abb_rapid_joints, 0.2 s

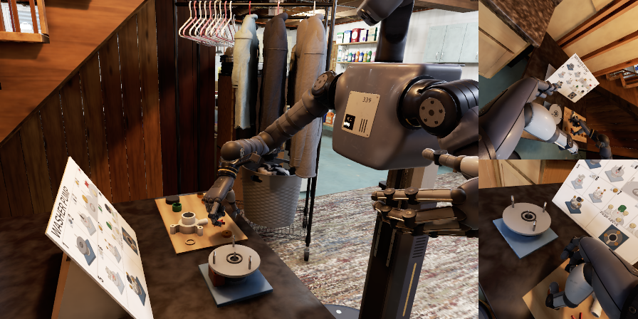R joints 31 37 -49 108 52 -58 21, 475 -65 838, -17 26 -95, 83 56 1, 29, tips 16 17 108, 16 78 109, 7 43 74, -10 40 66, -21 39 59. L joints -11 40 63 116 -72 94 -112, 352 407 1144, 22 -97 -11, -88 -25 41, 96, tips 15 12 123, 21 -106 124, 4 -106 125, -13 -107 122, -28 -104 102. Torso joints 711. Base. Camera 696 717 1281, -29 -91 -29, -95 30 3
T_ROB_R: MoveAbsJ [30.9,37.2,-49.3,107.8,52.0,-58.2,20.9], vmax, fine, tool0;
T_ROB_R: g_MoveTo 29.2;
T_ROB_R: Set_thumb [16.1,16.5,107.7];
T_ROB_R: Set_index [15.8,78.2,109.0];
T_ROB_R: Set_middle [6.7,43.1,74.2];
T_ROB_R: Set_ring [-10.0,39.8,66.2];
T_ROB_R: Set_little [-21.2,38.9,59.3];
T_ROB_L: MoveAbsJ [-10.8,39.6,62.5,116.1,-72.4,93.7,-112.4], vmax, fine, tool0;
T_ROB_L: g_MoveTo 96.0;
T_ROB_L: Set_thumb [15.1,12.0,123.1];
T_ROB_L: Set_index [21.1,-105.7,124.2];
T_ROB_L: Set_middle [4.0,-106.2,125.3];
T_ROB_L: Set_ring [-12.6,-106.9,121.5];
T_ROB_L: Set_little [-28.1,-104.4,102.2];
Set_torso [711.2];
Set_base [0.0,0.0,0.0];

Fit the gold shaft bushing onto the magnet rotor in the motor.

T_ROB_R: MoveAbsJ [30.2,39.8,-52.0,109.8,45.6,-58.3,17.3], vmax, fine, tool0;
T_ROB_R: g_MoveTo 25.5;
T_ROB_R: Set_thumb [16.1,19.5,106.7];
T_ROB_R: Set_index [16.0,75.6,107.0];
T_ROB_R: Set_middle [6.6,43.0,73.9];
T_ROB_R: Set_ring [-10.0,40.8,65.7];
T_ROB_R: Set_little [-21.1,39.5,58.4];
T_ROB_L: Set_thumb [15.0,12.0,123.1];
Set_base [-0.2,0.0,0.0];
